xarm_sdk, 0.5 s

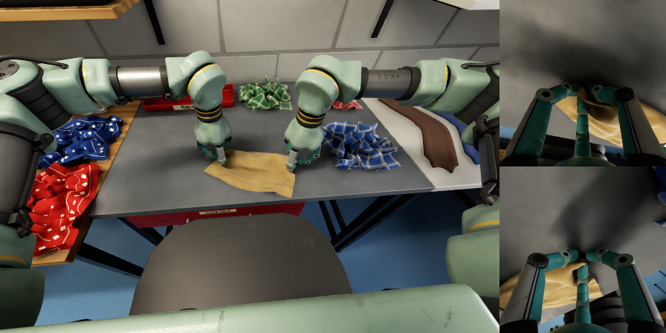R 435 -168 792, 1 1 -100, -94 -34 -2, 14, tips 0 -16 144, 13 7 144, -13 7 144. L 471 56 792, 1 0 -100, 77 -64 1, 6, tips 0 12 144, 9 -5 144, -8 -5 143. Base. Head -5 51. Camera 99 -7 1208, 62 -5 -78, -8 -100 0
right.set_servo_cartesian([435.5, -168.0, 792.0, -179.0, 0.2, -70.3])
right.set_gripper_position(87)
right.move_thumb(0.0, -16.1, 144.1)
right.move_index(12.9, 7.1, 143.9)
right.move_middle(-13.0, 7.4, 143.5)
left.set_servo_cartesian([471.2, 56.0, 791.7, 179.5, -0.2, 50.2])
left.set_gripper_position(33)
left.move_thumb(0.0, 12.0, 143.7)
left.move_index(9.0, -5.2, 143.8)
left.move_middle(-8.4, -5.3, 143.3)
base.move(0.0, 0.0, 0.0)
head.move(-4.7, 51.4)

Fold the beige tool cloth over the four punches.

right.set_servo_cartesian([435.4, -168.4, 787.9, -179.3, 0.2, -70.3])
right.set_gripper_position(287)
right.move_thumb(0.0, -31.2, 147.0)
right.move_index(28.7, 17.0, 147.9)
right.move_middle(-28.0, 16.6, 147.6)
left.set_servo_cartesian([470.0, 55.9, 786.6, 180.0, -0.1, 50.1])
left.set_gripper_position(78)
left.move_thumb(0.0, 14.9, 145.7)
left.move_index(12.0, -7.2, 145.8)
left.move_middle(-12.7, -7.4, 145.6)
base.move(-0.1, 0.1, 0.0)
